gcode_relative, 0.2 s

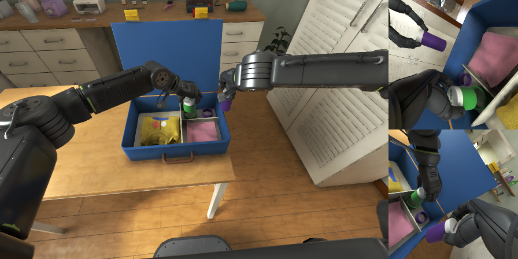R 544 -149 195, 22 -15 -96, 95 27 18, 31, tips 13 18 104, 18 61 105, 4 63 105, -11 57 102, -23 59 91. L 620 -23 100, 42 1 -91, 0 100 1, 43, tips 13 -14 104, 18 -69 105, 3 -69 105, -11 -64 103, -23 -65 92. Base. Camera 130 -7 541, 62 -5 -79, -8 -100 0

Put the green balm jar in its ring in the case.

T1 G91 G1 X0.0 Y0.0 Z0.0 A0.0 B0.0 C0.0 S16.4
T2 G91 G1 X0.7 Y-0.1 Z-8.5 A0.0 B0.0 C0.0 S28.1
